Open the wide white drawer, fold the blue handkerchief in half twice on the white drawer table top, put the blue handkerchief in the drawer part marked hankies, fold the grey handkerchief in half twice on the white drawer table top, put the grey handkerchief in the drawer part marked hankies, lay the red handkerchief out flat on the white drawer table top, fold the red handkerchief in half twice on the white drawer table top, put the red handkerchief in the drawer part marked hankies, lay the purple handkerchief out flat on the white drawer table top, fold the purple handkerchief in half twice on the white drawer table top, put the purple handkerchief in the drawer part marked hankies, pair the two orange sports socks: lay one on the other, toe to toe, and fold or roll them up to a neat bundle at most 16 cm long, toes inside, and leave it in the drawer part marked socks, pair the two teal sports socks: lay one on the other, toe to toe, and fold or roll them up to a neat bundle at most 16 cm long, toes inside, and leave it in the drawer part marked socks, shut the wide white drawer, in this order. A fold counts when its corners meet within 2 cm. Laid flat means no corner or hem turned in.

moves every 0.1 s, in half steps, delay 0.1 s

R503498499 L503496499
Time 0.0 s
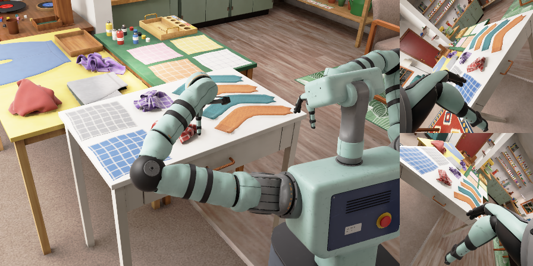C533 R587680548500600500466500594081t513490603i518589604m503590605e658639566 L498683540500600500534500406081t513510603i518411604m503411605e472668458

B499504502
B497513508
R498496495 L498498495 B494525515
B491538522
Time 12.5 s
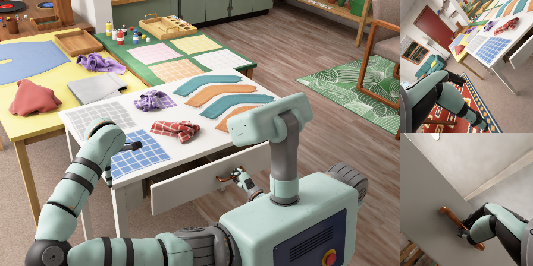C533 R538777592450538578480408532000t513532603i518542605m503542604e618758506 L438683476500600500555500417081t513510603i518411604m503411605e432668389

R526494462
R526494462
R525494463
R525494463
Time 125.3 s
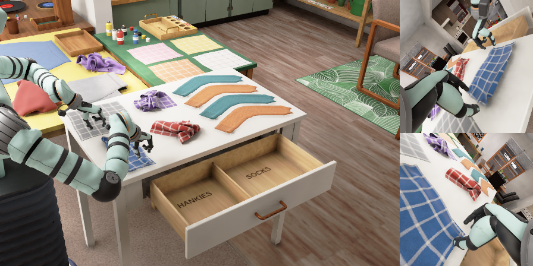C533 R451740580500600500569500573022t513515605i513563605m505537563e432704487 L404731609514599505402515484022t512485604i513436605m505464562e322693658

R488492514502466501500 L518504482499530511500
R487492516502468501500 L519504480500530509500
R487494516500468500500 L519506480498528508500
R487496516500466500500 L518506482498528508500
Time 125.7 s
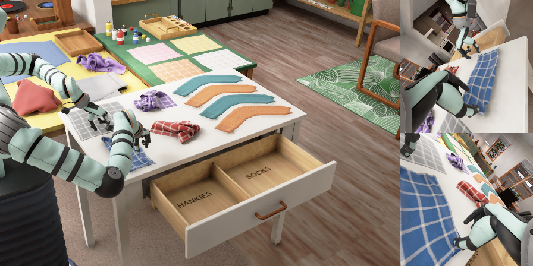C533 R449738584501600500548500588022t513515604i513563605m505537563e434701487 L408732606507600502400507506022t512485604i513436605m505464562e327689658

R487496516500466500500 L518506482500528509500
R486498515499466502500 L518506482501528507500
R486500515501466503500 L518506482499526506500
R486502515502468501500 L517506479498526504500
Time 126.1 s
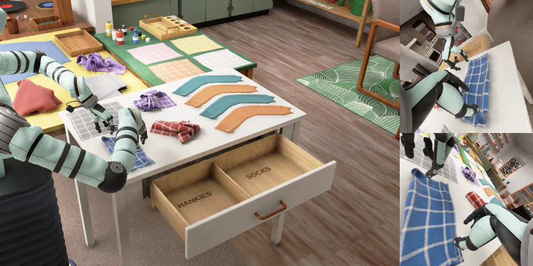C533 R447738588500600500520500598022t513515604i513563605m505537563e436697491 L413733602501600501404500530022t512485604i513436605m505464562e335685657

R485502517500468500500 L518510478500526500500
R482502518500466500500 L518512478500526500500
R481504520500466500500 L518512478500524500500
R481504520500466500500 L519512476500524500500
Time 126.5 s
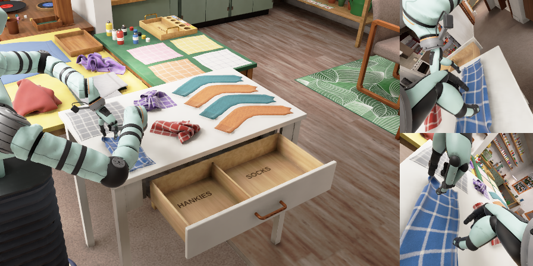C533 R445738592500600500498500600022t513515604i513563605m505537563e437697494 L417735598500600500411500546022t512485604i513436605m505464562e339685656

R482506518500468500500 L519514476500524500500
R483508516500468500500 L516516477500526500500
R484506514500466500500 L515516479501526498500
R485508513500466500500 L512516481501524498500
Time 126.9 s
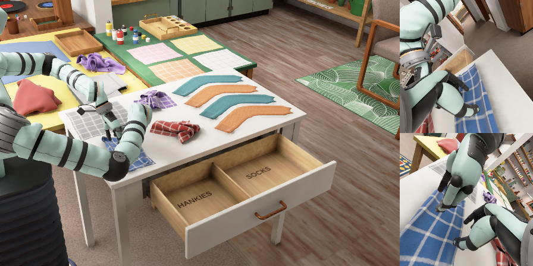C533 R441740597500600500470500595022t513515604i513563605m505537563e436696503 L423738593499600500423499564022t512485604i513436605m505464562e346686651

R486510511500468500500 L508516484500524500500
R489508508501468498500 L506516487500526500500
R494508504501468498500 L503518490500524500500
R494512499500478500500 L498520495500516500500
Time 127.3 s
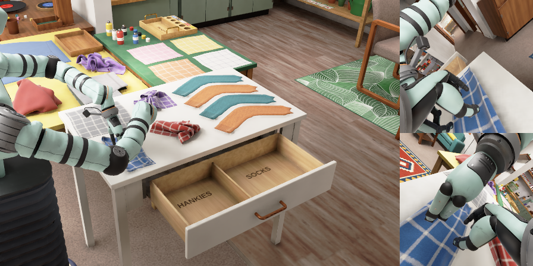C533 R439742600500600500449500586022t513515604i513563605m505537563e434696508 L425741590500600500435500576022t512485604i513436605m505464562e349687648

R495516497 L496520498
R497520496 L496520498
R497520496 L496520496
R496518496 L495518497
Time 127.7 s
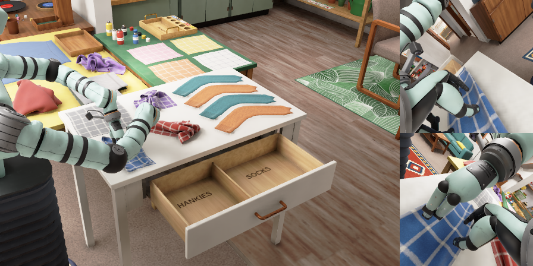C533 R439746600500600500441500581022t513515604i513563605m505537563e433698511 L426746590500600500441500580022t512485604i513436605m505464562e350690647

R497514496 L496514498
hold
L496502498
hold
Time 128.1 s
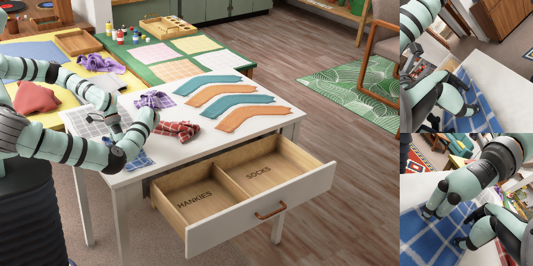C533 R439749600500600500441500581022t513515604i513563605m505537563e432699511 L426749590500600500440500580022t512485604i513436605m505464562e350692646

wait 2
R497502496 L496502498
R497504496 L496504498
R496504496 L496506496
R496506496
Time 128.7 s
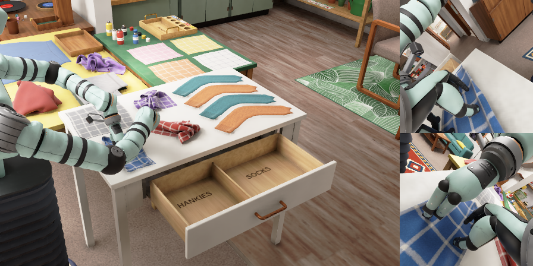C533 R439749600500600500441500581022t513515604i513564605m505537563e432699511 L426749590500600500440500580022t512485604i513436605m505464562e350692646

R497506496 L496506498
R497506496500498500500
Lt501500500
hold
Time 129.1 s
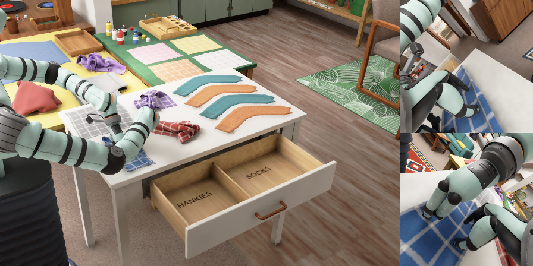C533 R439749600500600500441500580022t512515604i513563605m505537563e432699512 L426749590500600500440500580023t512485604i513436605m505464562e350692646

Rt501500500
R497504496
hold
Ri500501501 Lt501499501
Rt501503500i500498500 Lt501497500i500503500
R497506496t500505500i500495500 Lt500495500i500505500
Ri500495500 Lt500495500
Rt500504500i500495500 Lt500495500i500505500
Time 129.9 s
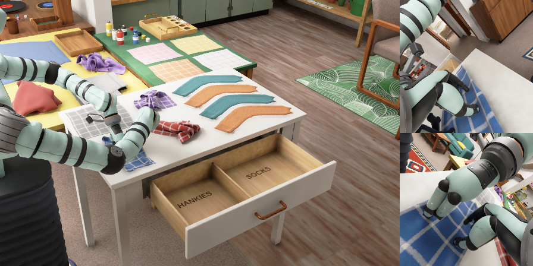C533 R439749600500600500440500580020t513517604i513562605m505537563e431699512 L426749590500600500440500580020t512484604i513439605m505464562e350692646

Rt500504500i500495500 Lt500495500i500505500
Rt500504500i500494500 Li500505500
Rt500504500i500494500 Lt500495500i500506500
Rt500504500i500494500 L496506498t501495500i501506500
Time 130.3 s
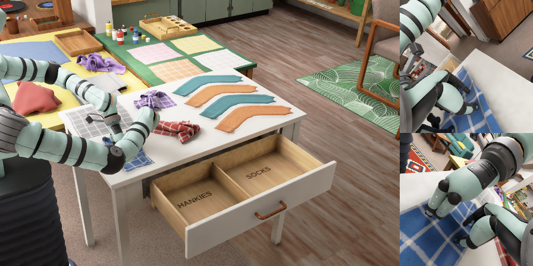C533 R439749600500600500440499580014t512520604i512558606m505537563e431699512 L425749590500600500440500580014t512480605i512443606m505464562e350692646

Rt500504500i501493500 Lt501495500i501506500
R498506495t500504500i501493500 Lt501495500i501506500
Rt500504500i501492500 Lt500494500i500506500
Rt500505500i501492499 L496506498t500494500i500507500
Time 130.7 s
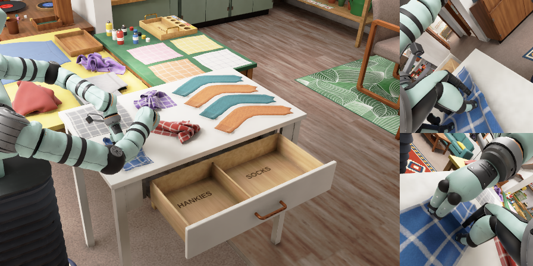C533 R439749600500600501440499580006t513525605i513551606m505537563e431699512 L426749590500600500440500580005t513475605i513450606m505464562e350692646

R500506496t500505500i501492499 Lt500494500i501507500
Rt500505500i501492499 Lt500494499i501508498
Rt500505500 Lt500494499i502509497
Rt500506500i501493498 Lt500494499i501506498
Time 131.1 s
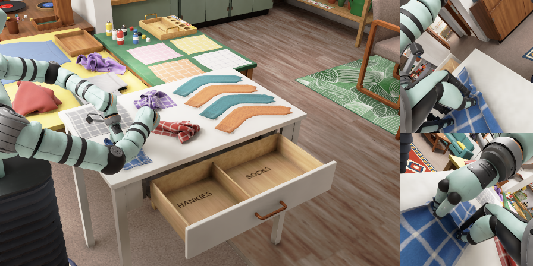C533 R439749600500600500440499580000t513528605i514545606m505537563e431699512 L425749590500600500440500580000t513470605i514457605m505464562e350692646

Rt500505498 Li501505498
Rt501512496i502489496m500500498 Lt501487496i502512495m500500498
Rt501518493i503483492m500500497 Lt502481493i503518492m500500497
Rt502519493i504481491 Lt502480492i503519491
Rm500500497 Lm500500497
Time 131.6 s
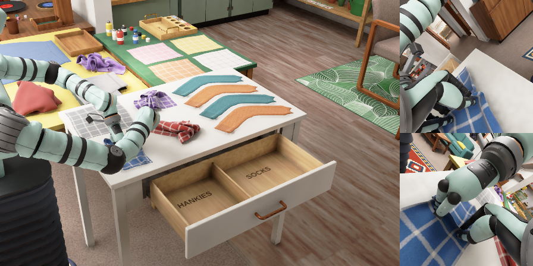C533 R439749600500600500440500580000t513530605i514542605m505537560e431699512 L426749590500600500440500580000t513470605i515458605m505464559e350692646

Rm500500497 Lm500500497
hold
Rm500500497 Lm500500497
hold
R498506495m500500497 L496508498m500500498
Lm500499498
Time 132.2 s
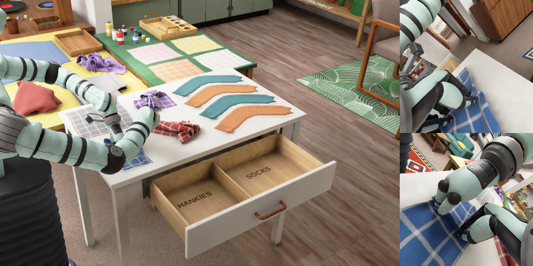C533 R439749600500600500440500580000t513530605i514542605m505537556e431699512 L426749590500600500440500580000t513469605i515458605m505464555e350692646

Rm500500498 L496506498
Rm500501498
Lm500499499
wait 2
R498498495 L496500498
R499490497 L496490498
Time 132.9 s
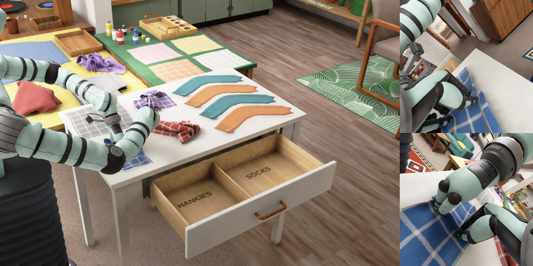C533 R439749600500600500440500580000t513530605i514542605m505538552e432699512 L425749590500600500440500580000t513469605i515458605m505462553e350692646

R499480497 L497478496
R497470496 L496470496
R496466496 L495468497501502498500
R495466497498502499500 L495468497
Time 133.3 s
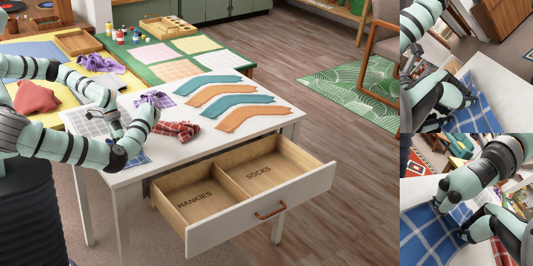C533 R439744600500600500440500580000t513530605i514542605m505538552e433697511 L426744590500600500441500580000t513469605i515458605m505462553e350689647

R496468498 L496468500
R498468499500502500500 L496468500499502502500
R497468501 L495470502
R495468502500504500500 L495470502500504500500
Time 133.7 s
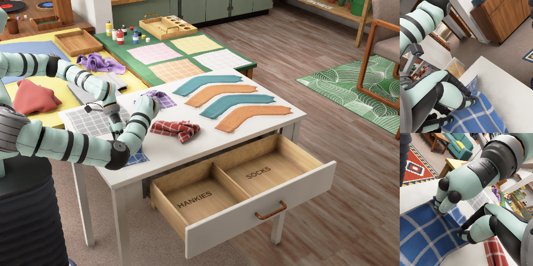C533 R439737600500600499442500581000t513530605i514542605m505538552e435694511 L425737590500600500442500581000t513469605i515458605m505462553e350685649

R493468501 L492470503
R492470503500504500500 L491470504502504501500
R493470505 L493470505
R493468505500502500500 L492470507500502500500
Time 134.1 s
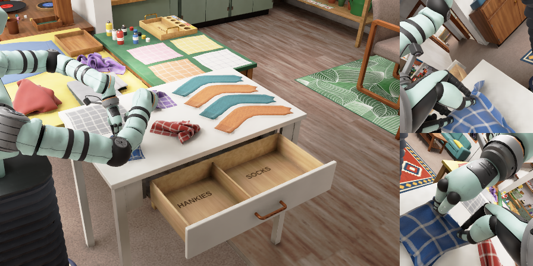C533 R438730602500600499444500583000t513530605i514542605m505538552e436691511 L424730592500600500444500583000t513469605i515458605m505462553e350681650

R491470504500504500500 L489470508500504500500
R491470504 L489472508
R493476505 L490478506
R494484504500502500500 L494484504500502500500
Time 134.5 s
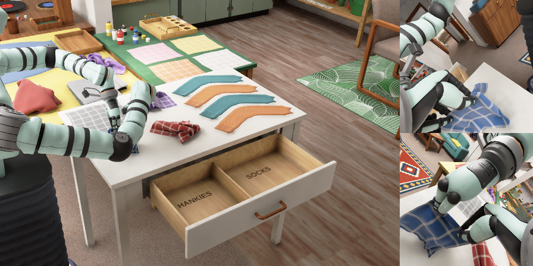C533 R437723603500600499445501584000t513530605i514542605m505538552e438687512 L423723594500600500445500584000t513469605i515458605m505462553e349677653

L496492500
hold
hold
hold
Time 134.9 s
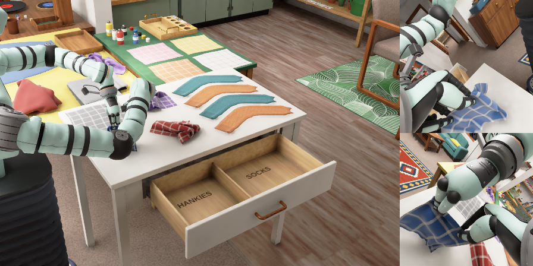C533 R437722604500600499446501584000t513530605i514542605m505538552e438686513 L423722594500600500446500584000t513469605i515458605m505462553e348676653

hold
R497500496501500498500
hold
hold
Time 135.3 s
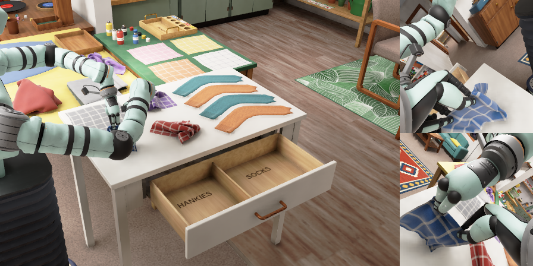C533 R437722604500600499446501584000t513530605i514542605m505538552e438686512 L423722594500600500446500584000t513469605i515458605m505462553e348676653

R496498498
hold
R497500496502500501500 L497500496502500501500
R497500496509500504500 L497502496509500504500
R498500495513500509500 L498502495516500508500
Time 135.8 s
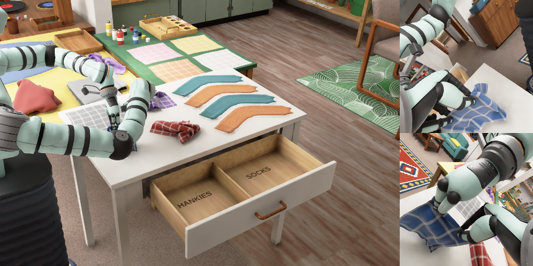C533 R437722604500600500446500584000t513530605i514542605m505538552e438686512 L423722594500600500446500584000t513469605i515458605m505462553e348676653

R500502491521500512500 L500502491521498512500
R501502489526500515500 L500502491523498516500
R502504487526500515500 L502504492527500518500
R504506488525500517500 L503504490528500516500
